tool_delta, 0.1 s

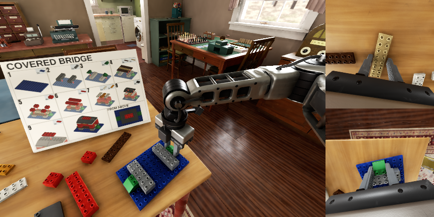R 30 378 269, -1 100 0, 67 0 -74, 30. L -632 386 73, 0 100 0, 95 0 31, 38. Base. Camera 405, 0 62 79, 100 0 0

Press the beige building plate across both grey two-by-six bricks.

R501500501499500500470 L500500500 B500500500
